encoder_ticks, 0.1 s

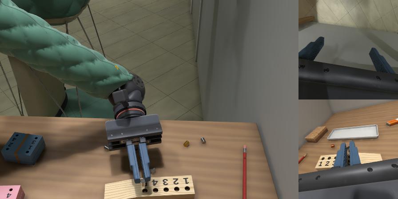R joints -8 109 -32 121 12 -87 -45, 532 -819 64, 33 -92 -22, -94 -34 -1, 8. L joints 104 23 -79 119 109 -98 98, 538 -77 310, 0 0 -100, 0 100 0, 110. Torso joints 559. Camera 611 -1188 564, -13 76 -64, 99 15 -1
1960,3292,1682,3427,2180,1056,1536,8,3229,2309,1155,3397,3289,930,3168,110,559

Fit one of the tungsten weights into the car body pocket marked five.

1953,3282,1686,3423,2171,1051,1536,0,3229,2310,1155,3397,3289,930,3168,110,559
